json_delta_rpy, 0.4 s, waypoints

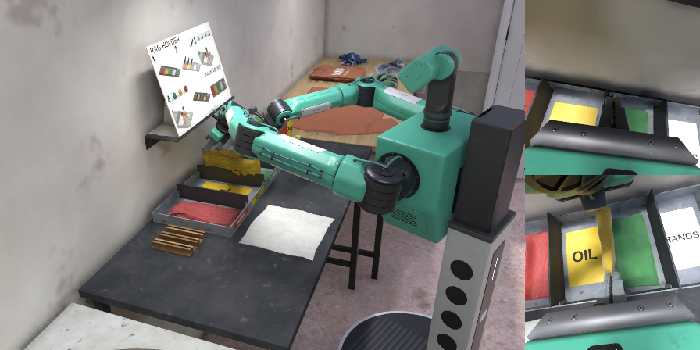R 701 101 143, 47 20 -86, 39 -92 -1, 3. L 883 181 137, 57 24 -79, 39 -92 0, 3. Base. Camera -476 1238 922, 62 -62 -47, -72 -69 -3

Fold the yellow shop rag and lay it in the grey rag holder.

{"right": {"position": {"x": -14.4, "y": 33.3, "z": -19.5}, "rotation": {"roll": -0.4, "pitch": 1.0, "yaw": 0.0}, "grip": 0.04}, "left": {"position": {"x": -13.4, "y": 33.3, "z": -14.5}, "rotation": {"roll": -0.4, "pitch": 1.2, "yaw": -0.1}, "grip": 0.04}, "base": {"forward": -0.1, "left": 0.1, "turn_left": 0.0}}
